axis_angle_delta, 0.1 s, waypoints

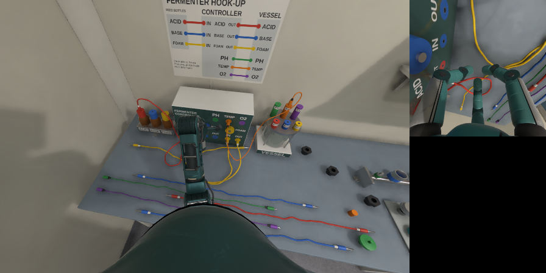R 524 36 98, 9 7 -99, -92 38 -6, 21, tips 0 -19 152, 16 9 152, -16 10 153. Base. Camera 105 -1 695, 61 -1 -79, -1 -100 0

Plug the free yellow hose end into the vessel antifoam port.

position: 0.2 -0.9 -3.1; rotation: -0.60 0.28 0.75 8.1; gripper: 2.2; thumb: 0.0 0.0 0.0; index: 0.1 0.1 0.0; middle: 0.0 0.0 0.0
base: 0.0 0.0 0.0
